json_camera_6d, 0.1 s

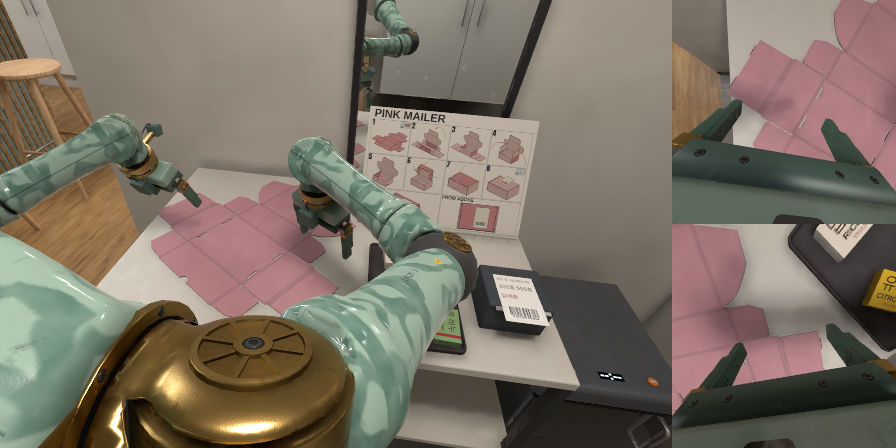R -23 33 763, 7 69 72, 76 43 -48, 110. L -379 -68 838, 12 43 89, 93 26 -26, 110. Base. Camera 597, 5 -78 -63
{"right": {"position": [-0.023, 0.033, 0.763], "rotation": [0.644, -0.582, 0.496, 0.762, 0.432, -0.482], "gripper": 0.110}, "left": {"position": [-0.379, -0.068, 0.838], "rotation": [0.347, -0.862, 0.370, 0.930, 0.263, -0.258], "gripper": 0.110}, "base": [0.000, 0.000, 0.000]}

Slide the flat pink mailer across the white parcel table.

{"right": {"position": [-0.024, 0.049, 0.776], "rotation": [0.645, -0.581, 0.496, 0.761, 0.432, -0.483], "gripper": 0.110}, "left": {"position": [-0.381, -0.052, 0.850], "rotation": [0.347, -0.862, 0.371, 0.930, 0.263, -0.258], "gripper": 0.110}, "base": [0.000, 0.000, 0.000]}
